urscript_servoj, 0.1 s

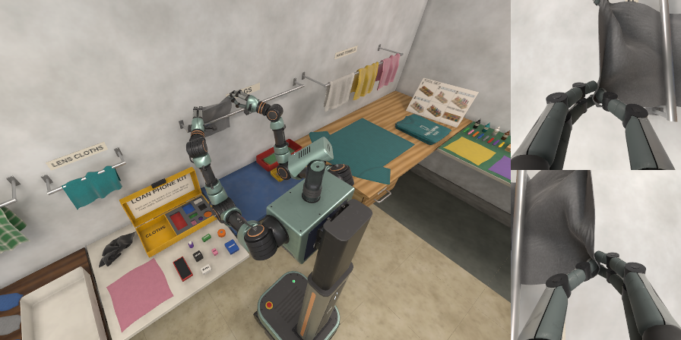R joints 60 -2 105 26 -66 -14, 688 -128 1449, 89 42 18, -20 1 98, 0, tips 0 -5 147, 12 6 147, -12 6 148. L joints 61 -7 99 33 -65 -20, 690 65 1449, 80 -58 17, 21 0 -98, 0, tips 0 7 147, 12 -6 148, -12 -4 148. Torso joints 700. Base. Camera -301 562 2072, 56 -47 -69, -66 -75 -3
servoj([1.0388, -0.0392, 1.8299, 0.4493, -1.1468, -0.2366]) # right
rq_move(255) # right
set_thumb([0.000, -0.005, 0.147]) # right
set_index([0.012, 0.006, 0.147]) # right
set_middle([-0.012, 0.006, 0.148]) # right
servoj([1.0709, -0.1269, 1.7279, 0.5746, -1.1351, -0.3565]) # left
rq_move(255) # left
set_thumb([0.000, 0.007, 0.147]) # left
set_index([0.012, -0.006, 0.148]) # left
set_middle([-0.012, -0.004, 0.148]) # left
set_torso([0.700])
set_base([0.000, 0.000, 0.0000])

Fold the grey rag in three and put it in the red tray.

servoj([1.1601, -0.0236, 1.7583, 0.4740, -1.2116, -0.1950]) # right
set_thumb([0.000, 0.009, 0.139]) # right
set_index([0.012, -0.006, 0.142]) # right
set_middle([-0.012, -0.006, 0.142]) # right
servoj([1.1736, -0.1339, 1.7005, 0.5116, -1.2014, -0.2808]) # left
rq_move(254) # left
set_thumb([0.000, -0.007, 0.140]) # left
set_index([0.012, 0.006, 0.143]) # left
set_middle([-0.012, 0.009, 0.143]) # left
